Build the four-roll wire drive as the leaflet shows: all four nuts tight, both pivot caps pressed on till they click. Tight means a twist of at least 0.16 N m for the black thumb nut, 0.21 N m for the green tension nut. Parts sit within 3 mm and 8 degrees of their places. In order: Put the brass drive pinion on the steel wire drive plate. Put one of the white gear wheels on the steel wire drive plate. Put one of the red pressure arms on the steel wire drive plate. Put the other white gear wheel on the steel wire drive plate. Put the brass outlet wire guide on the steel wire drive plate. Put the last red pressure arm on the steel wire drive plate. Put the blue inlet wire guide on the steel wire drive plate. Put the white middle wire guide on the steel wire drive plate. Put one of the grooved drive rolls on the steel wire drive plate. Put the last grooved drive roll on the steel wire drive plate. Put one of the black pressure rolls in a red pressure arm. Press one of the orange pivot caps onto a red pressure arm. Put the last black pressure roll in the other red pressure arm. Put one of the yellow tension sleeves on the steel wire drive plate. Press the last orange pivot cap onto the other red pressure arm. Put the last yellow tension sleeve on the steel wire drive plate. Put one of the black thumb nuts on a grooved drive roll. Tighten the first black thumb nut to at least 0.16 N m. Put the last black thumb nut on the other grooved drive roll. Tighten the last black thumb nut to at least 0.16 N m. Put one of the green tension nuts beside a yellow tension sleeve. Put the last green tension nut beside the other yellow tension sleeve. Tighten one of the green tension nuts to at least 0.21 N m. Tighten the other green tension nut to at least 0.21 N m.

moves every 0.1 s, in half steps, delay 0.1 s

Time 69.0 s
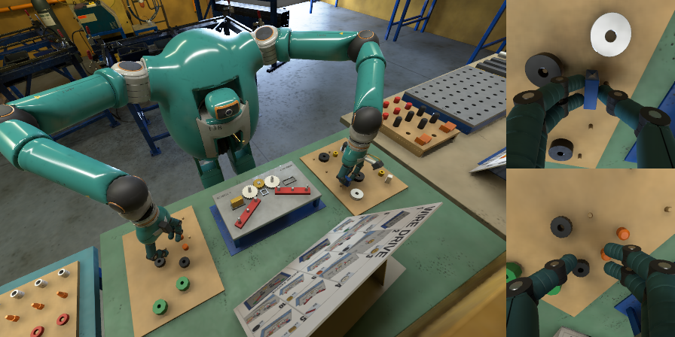C548 R432645316500600500532500595029t500476645i512522647m488522647e367565346 L568654376500600500424500435011t500515646i512487648m488486647e582578446

Lt500490495i500508496m500507497
Lt500487494i500511495m500510496
Li500510496
L500496500t500488495i500511496m500510496
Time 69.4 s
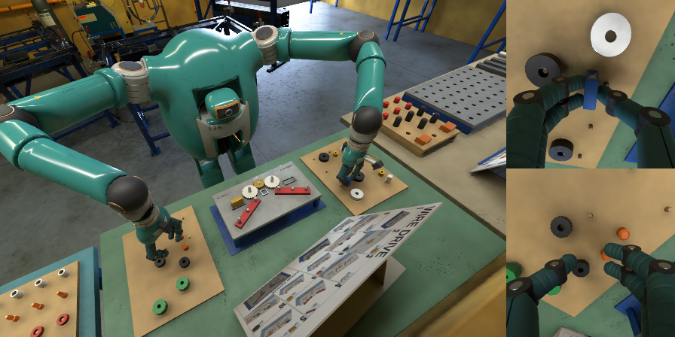C548 R432645316500600500532500595029t500476645i512522647m488522647e367565346 L568654376500600500424500435009t500514645i512488647m488487646e582578446

L500478500
L498456500500498500500
L484432497500486500500
L464420493500470500500
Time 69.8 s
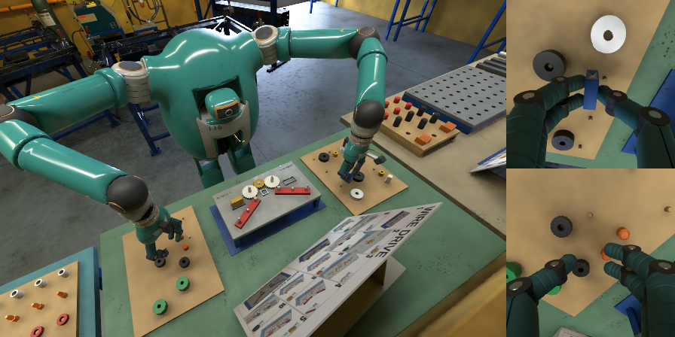C548 R432645316500600500532500595029t500476645i512522647m488522647e367565346 L568648376500600500425500434009t500514645i512488647m488487646e582575447

L442426490502450500500
L421440489502432500500
L411450486502422500500e480468461
L407458484502420500500e476468457
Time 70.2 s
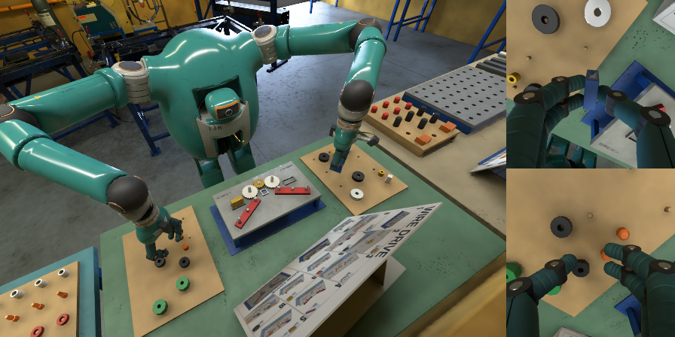C548 R432645316500600500532500595029t500476645i512522647m488522647e367565346 L554633374500600500458500409009t500514645i512488647m488487646e580569443

L403470486502420500500
L401480484502420500500
L401490484502422502500
L405498486502428500500
